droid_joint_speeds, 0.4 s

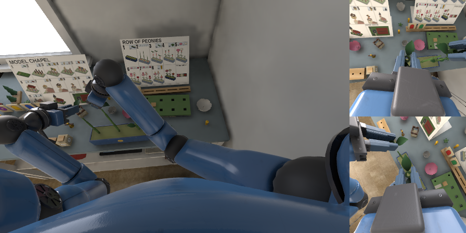R joints -48 38 101 13 -106 -15, 451 265 339, 19 54 -82, 94 -33 0, 19. L joints 43 8 139 41 -111 -30, 450 377 310, 71 -18 -68, -25 -97 0, 19. Torso joints 688. Base. Camera 96 -6 817, 49 -4 -87, -9 -100 0

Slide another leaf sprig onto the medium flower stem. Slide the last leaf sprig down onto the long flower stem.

[0.00, -0.10, -0.03, -0.01, 0.13, -0.03, 1.00, 0.00, -0.19, -0.09, -0.06, 0.21, -0.20, 1.00, 0.000, 0.000, 0.000, 0.000]
